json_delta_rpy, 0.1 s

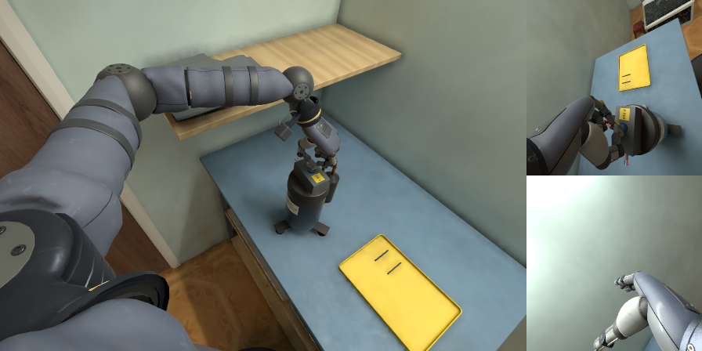R 428 -342 1634, 94 33 -6, 31 -93 -20, 96, tips 15 -12 123, 21 106 124, 4 106 125, -13 107 122, -28 104 102. L 574 163 1113, 11 21 -97, -14 97 20, 7, tips 18 -31 106, 18 -63 108, 7 -43 74, -10 -40 66, -21 -39 60. Base. Head 31 50. Camera 116 40 1598, 55 33 -76, 51 -86 0

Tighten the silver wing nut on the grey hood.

{"left": {"position": {"x": -0.2, "y": 1.1, "z": 0.5}, "rotation": {"roll": 0.3, "pitch": 0.3, "yaw": 8.6}, "grip": 0.07}}
